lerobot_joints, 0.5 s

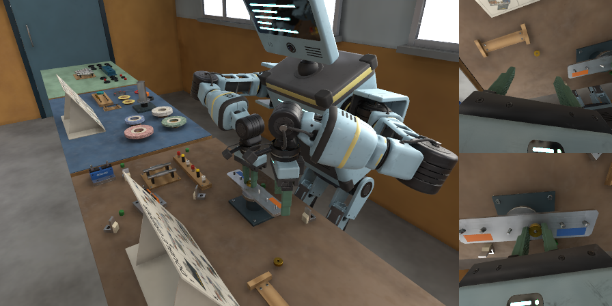R joints 125 4 -101 102 -82 78 87, 382 56 96, 0 0 -100, 16 -99 0, 25. L joints 123 60 -79 105 98 -106 18, 471 333 228, 1 1 -100, -47 -88 -1, 80. Torso joints 427. Base. Camera 894 831 701, -43 -77 -47, -86 50 -3
{"right_j1.pos": 124.6, "right_j2.pos": 4.1, "right_j3.pos": -101.0, "right_j4.pos": 102.5, "right_j5.pos": -81.8, "right_j6.pos": 78.1, "right_j7.pos": 87.1, "right_grip.pos": 23, "left_j1.pos": 122.9, "left_j2.pos": 59.9, "left_j3.pos": -79.0, "left_j4.pos": 105.0, "left_j5.pos": 98.5, "left_j6.pos": -106.5, "left_j7.pos": 18.5, "left_grip.pos": 73, "t1.pos": 427.1, "forward.pos": 0.0, "left.pos": 0.0, "turn_left.pos": 0.0}

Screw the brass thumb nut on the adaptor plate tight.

{"right_j1.pos": 127.5, "right_j2.pos": 3.6, "right_j3.pos": -103.4, "right_j4.pos": 102.6, "right_j5.pos": -79.2, "right_j6.pos": 75.3, "right_j7.pos": 138.7, "right_grip.pos": 0, "left_j1.pos": 123.1, "left_j2.pos": 59.9, "left_j3.pos": -78.9, "left_j4.pos": 105.1, "left_j5.pos": 98.6, "left_j6.pos": -106.6, "left_j7.pos": 18.6, "left_grip.pos": 73, "t1.pos": 426.1, "forward.pos": -0.1, "left.pos": -0.1, "turn_left.pos": 0.0}
